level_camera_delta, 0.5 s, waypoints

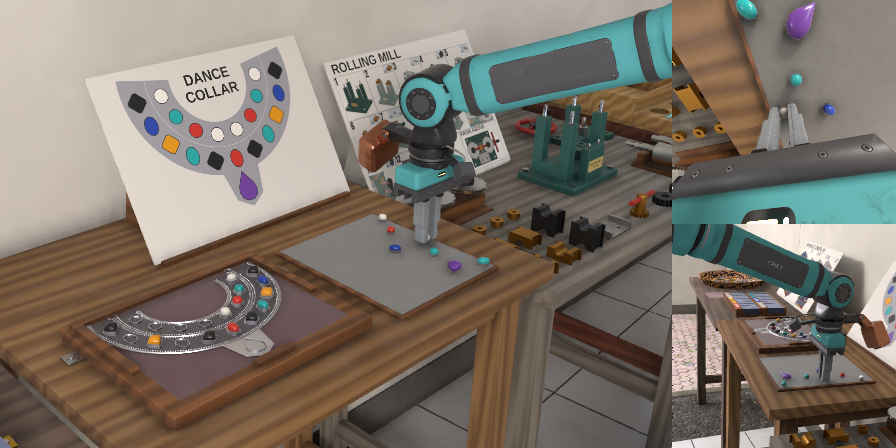R 148 604 1248, 0 100 0, -73 0 -69, 12. Camera 1450, 0 43 90, 100 -1 0

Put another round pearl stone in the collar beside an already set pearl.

R501483500500500500488
